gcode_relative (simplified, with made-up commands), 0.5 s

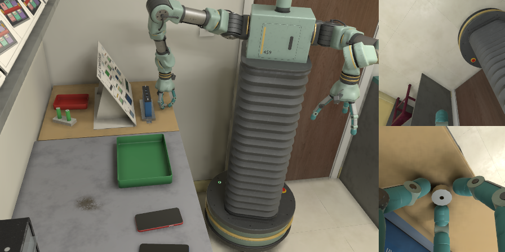R 144 -509 15, 1 -1 -100, 72 69 0, 29, tips 0 -23 146, 19 11 146, -19 11 147. L 534 198 258, 0 0 -100, 0 -100 0, 142, tips 0 82 147, 71 -41 147, -71 -41 147. Base. Camera 1709 -179 929, -83 -11 -54, -15 99 3

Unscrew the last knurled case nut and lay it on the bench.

T1 G91 G1 X0.0 Y0.0 Z0.0 A0.0 B0.0 C0.0 S75.7
T1 M100 (thumb) 0.0 -14.1 0.1
T1 M100 (index) 12.7 7.9 0.1
T1 M100 (middle) -12.0 7.1 -0.8
